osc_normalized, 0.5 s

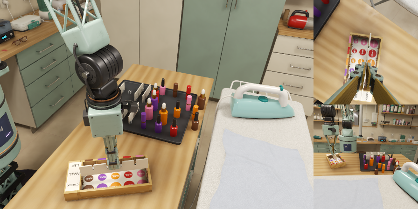R 683 -71 102, 4 2 -100, 45 -89 0, 2. Camera 956 -569 729, -22 78 -58, 95 30 4

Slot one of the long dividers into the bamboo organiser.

[0.007, 0.001, -0.072, -0.002, -0.002, -0.015, 1.00]
